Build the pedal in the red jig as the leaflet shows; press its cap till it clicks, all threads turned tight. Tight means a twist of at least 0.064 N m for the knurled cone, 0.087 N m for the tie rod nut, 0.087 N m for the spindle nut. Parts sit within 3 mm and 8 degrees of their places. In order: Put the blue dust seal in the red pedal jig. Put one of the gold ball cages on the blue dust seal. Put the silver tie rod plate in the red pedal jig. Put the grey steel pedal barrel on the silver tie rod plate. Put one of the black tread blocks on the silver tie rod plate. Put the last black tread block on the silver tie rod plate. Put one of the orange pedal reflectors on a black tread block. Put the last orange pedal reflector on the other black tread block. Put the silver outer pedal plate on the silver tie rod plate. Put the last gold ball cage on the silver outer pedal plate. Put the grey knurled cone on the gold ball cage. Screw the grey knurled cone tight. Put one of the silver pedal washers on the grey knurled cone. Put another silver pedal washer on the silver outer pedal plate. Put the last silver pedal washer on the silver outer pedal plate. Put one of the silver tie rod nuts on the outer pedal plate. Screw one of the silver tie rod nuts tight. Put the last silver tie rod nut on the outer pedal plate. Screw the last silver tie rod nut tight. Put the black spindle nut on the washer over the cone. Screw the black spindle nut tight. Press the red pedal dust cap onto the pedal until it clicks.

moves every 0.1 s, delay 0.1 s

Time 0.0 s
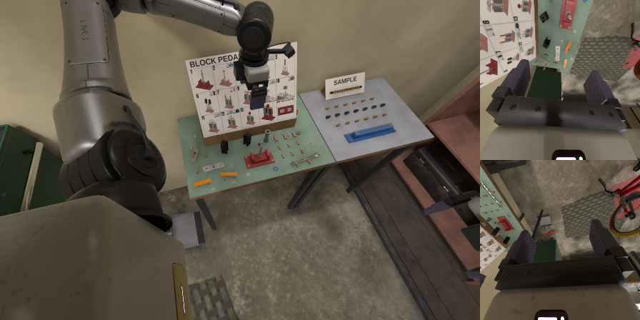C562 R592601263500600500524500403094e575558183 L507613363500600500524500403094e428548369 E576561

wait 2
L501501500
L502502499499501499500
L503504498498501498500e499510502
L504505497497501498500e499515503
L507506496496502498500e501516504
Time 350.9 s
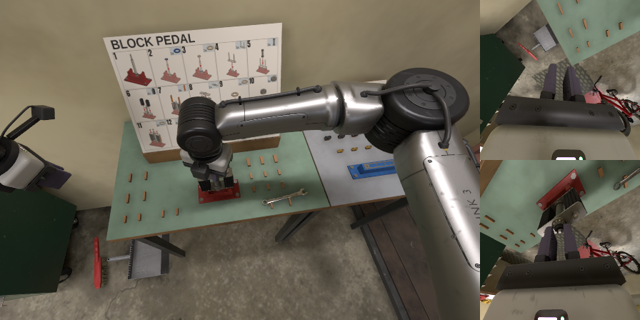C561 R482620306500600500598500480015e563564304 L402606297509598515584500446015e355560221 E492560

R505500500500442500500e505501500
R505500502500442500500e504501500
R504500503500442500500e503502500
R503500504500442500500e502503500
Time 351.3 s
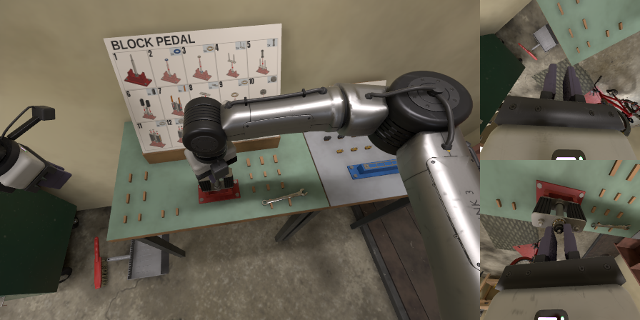C561 R484620306500600500581500559015e565566304 L402607297509598515584500446015e355561221 E492560

R503500504500442500500e502503500
R502500504500442500500e501502500
R501500504500446500485e500501500
R500500503500465500500
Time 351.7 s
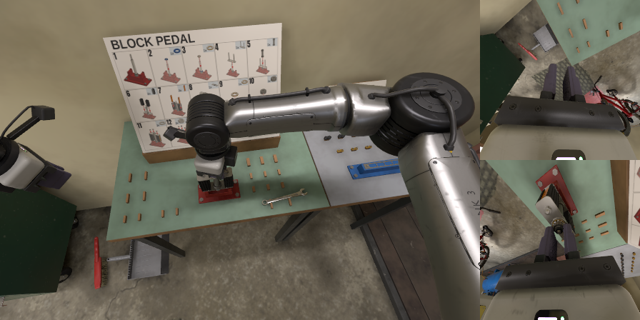C561 R485620308500600500511500599015e566566304 L402606297510598515584500446015e355560221 E492560

R500500501500486500500
hold
hold
hold
hold
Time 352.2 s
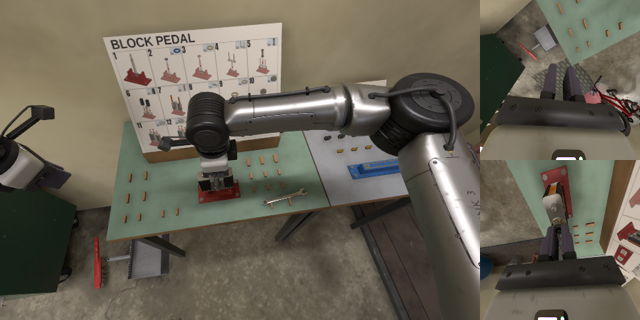C561 R485620308500600500489500599009e566566304 L402606297509598515584500446015e355560221 E492560

hold
R500500499500521500500
R500500497500542500500
R499500496500552500500e497498500
R498500496500553500500e496497500
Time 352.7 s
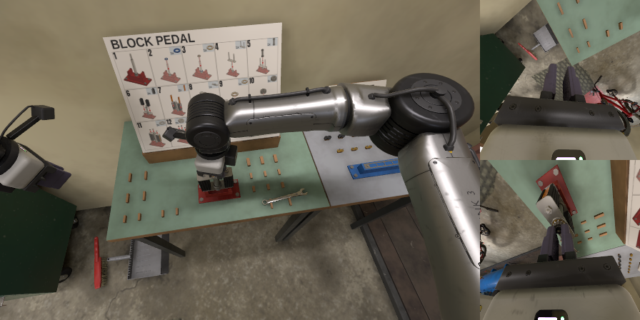C561 R485620307500600500527500596009e566566304 L402606297509598515584500446015e355560221 E492560

R497500496500553500500e496496500
R497500497500549500500e497497500
R498500498500532500500
hold
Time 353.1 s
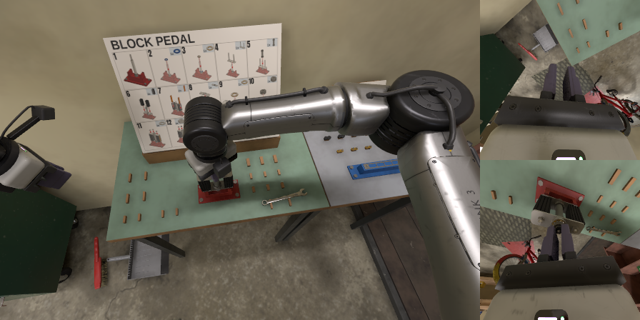C561 R484620306500600500583500556009e565565304 L402606297510598515584500446015e355560221 E492560

R499500499
hold
hold
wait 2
R498500499500521500500
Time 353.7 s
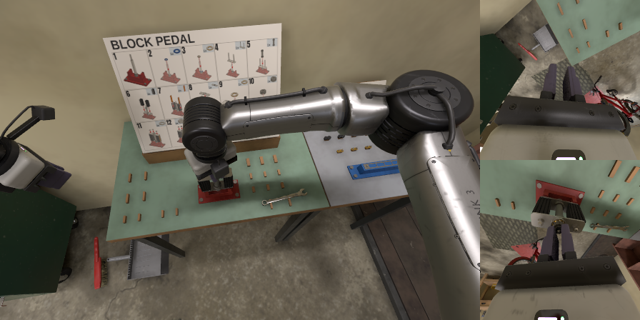C561 R484620306500600500586500552009e565565304 L402606297510598515584500446015e355560221 E492560

R496500498500542500500
R495500499500552500500e494498500
R495500499500550501500e496497500
R496500499500532501500e497498500
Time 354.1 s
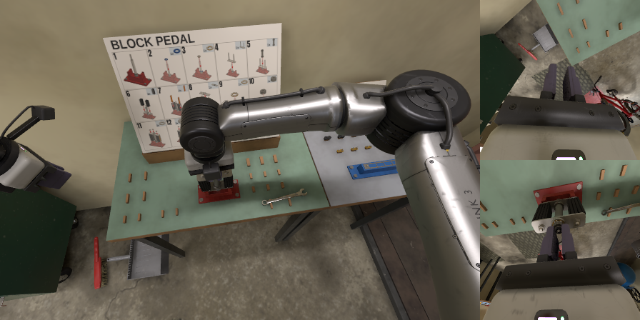C561 R483620306501600500600499507010e564565304 L402606297510598515584500446015e355560221 E492560

Re498499500
R498500499500502500500
hold
hold
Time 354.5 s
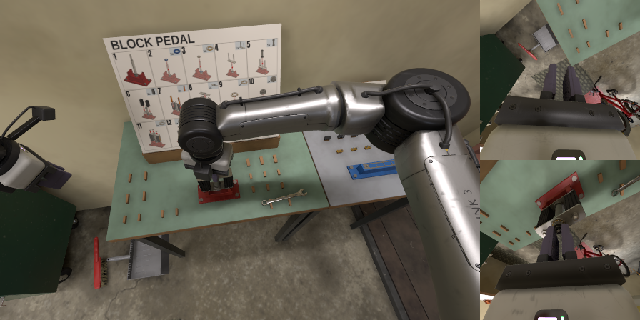C561 R482620306500600500598500478010e563564304 L403607297510598515584500446015e355561221 E492560

R498500500499511501500
R497500500500521501500
R497500500500516500500
R498500500500506500500
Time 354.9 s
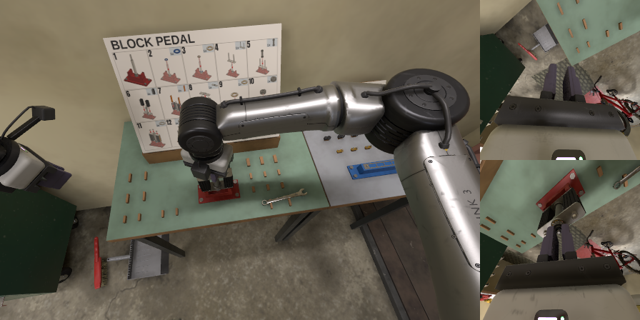C561 R482620306500600500593500464010e563565304 L402607297510598515584500446015e355560221 E492560

hold
hold
R498500500500510500500
R497500501500520500500
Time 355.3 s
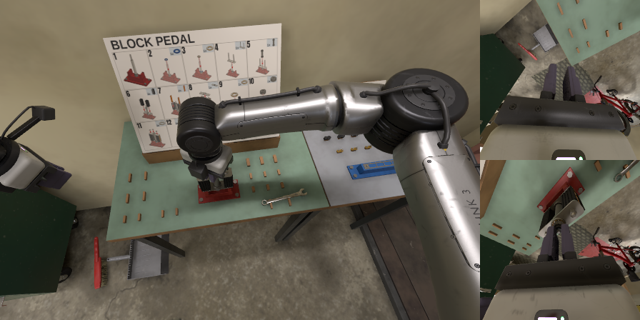C561 R482620306500600500591500458009e563565304 L403607297510598515584500446015e355560221 E492560

R497500501500516500500
R498500501500507501500
hold
hold
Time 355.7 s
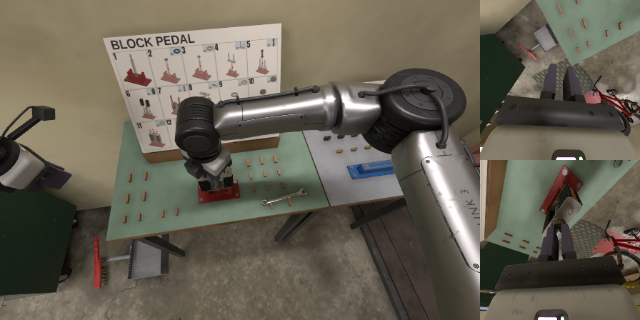C561 R481620306501600500581499441009e562565304 L403607297510598515584500446015e355560221 E492560

R498500502500518500500e498494499
R497500503500536500500
R496500504500545500500
R497500504501543501500
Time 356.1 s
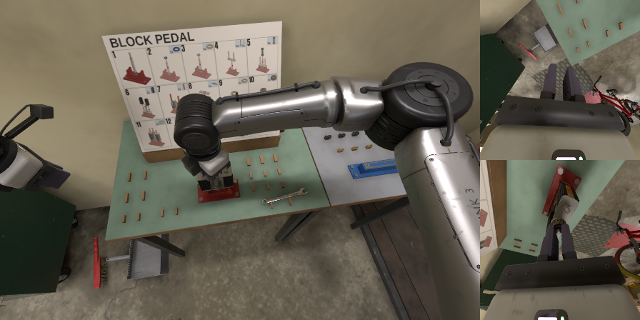C561 R481618306501600500564499423010e561562304 L403605297510598515584500446015e355560221 E492560

R498500503501528500500
hold
hold
hold
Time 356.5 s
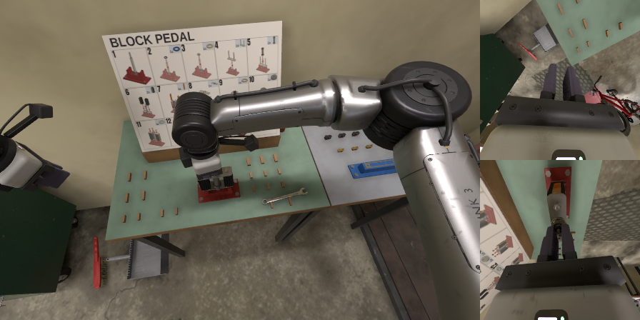C561 R480619307501600500528500404010e561562304 L402605297510598515584500446015e355560221 E492560

R500500501500500501510
R500500501500500501505
hold
hold
hold
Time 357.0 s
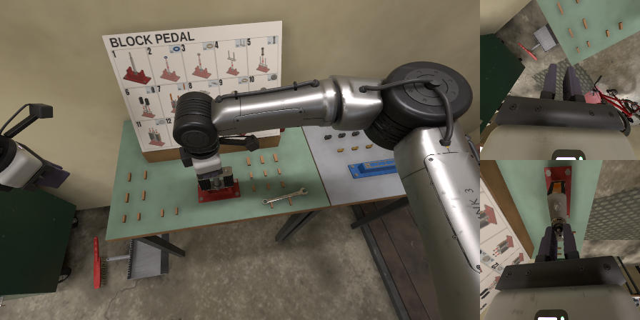C561 R480619308500600500528500404019e561562304 L402605297510598515584500446015e355560221 E492560

hold
R500495500
R501485500500499499500
R509479502500491499524
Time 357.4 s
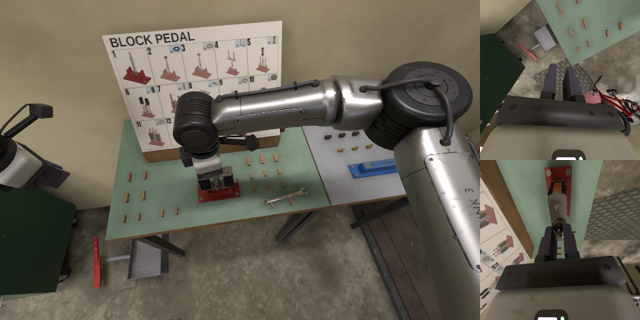C561 R480618308500600500528500404015e561561304 L402605297509598515584500446015e355560221 E492560

R523481505501478498500
R537484509501465498500
R546485511502457497500
R550487512503453497500e545493492
